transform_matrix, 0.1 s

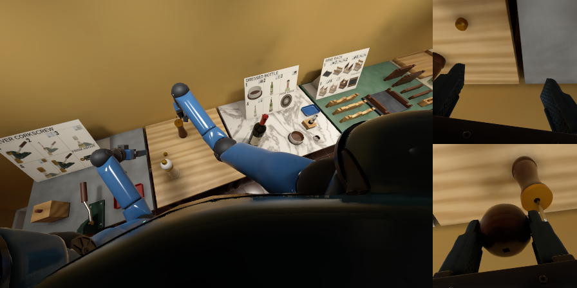R 661 14 240, 26 3 -96, -13 99 0, 56. L 523 329 178, 48 -13 -87, 26 97 0, 94. Base. Camera 92 -17 897, 45 -12 -88, -26 -97 0
right matrix: -0.956 -0.129 0.263 0.661 -0.125 0.992 0.034 0.014 -0.265 0.000 -0.964 0.240; gripper: 0.056
left matrix: -0.838 0.257 0.482 0.523 0.222 0.966 -0.129 0.329 -0.499 -0.002 -0.867 0.178; gripper: 0.094
base: 0.000 0.000 0.000

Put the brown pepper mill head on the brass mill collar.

right matrix: -0.958 -0.116 0.262 0.668 -0.112 0.993 0.029 0.050 -0.264 -0.001 -0.965 0.265; gripper: 0.047
left matrix: -0.838 0.257 0.482 0.523 0.222 0.966 -0.130 0.330 -0.499 -0.002 -0.867 0.178
